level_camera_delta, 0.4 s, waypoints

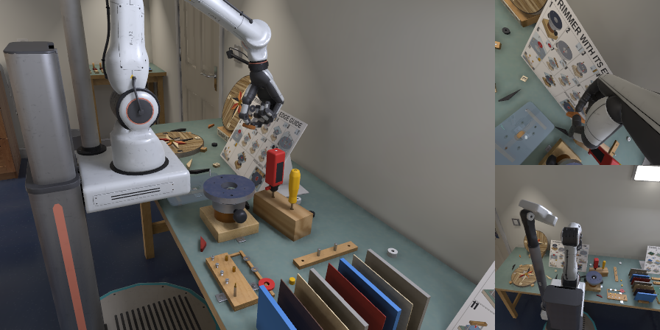R 25 383 1166, -32 87 -37, 68 48 55, 0, tips 24 50 155, 26 80 157, 9 62 100, -14 58 89, -31 57 80. Base. Camera 1434, 2 41 91, 100 -4 0

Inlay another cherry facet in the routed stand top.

R437517568502547503500t500503499i500497499m500500500r500500500l500500500 B500500500
